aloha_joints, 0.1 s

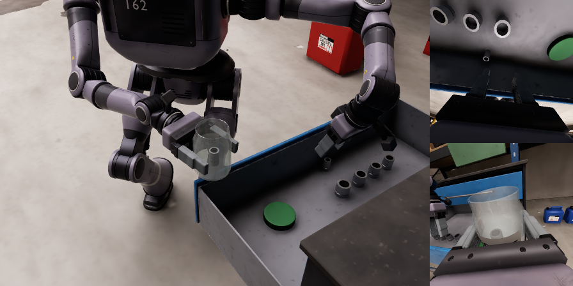R joints 44 -12 -59 70 -155 18 7, 508 253 211, 51 86 -8, 86 -51 0, 81. L joints 74 87 -85 89 -72 92 47, 318 494 124, -23 -31 -92, 73 -69 4, 50. Torso joints 196. Camera 1099 378 742, -75 -17 -64, -22 98 0
[1.293, 1.522, -1.490, 1.556, -1.262, 1.609, 0.813, 0.53, 0.776, -0.213, -1.029, 1.217, -2.700, 0.306, 0.121, 0.86, 0.196]

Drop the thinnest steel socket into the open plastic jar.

[1.236, 1.551, -1.528, 1.492, -1.251, 1.581, 0.742, 0.53, 0.776, -0.212, -1.029, 1.218, -2.700, 0.306, 0.122, 0.76, 0.196]
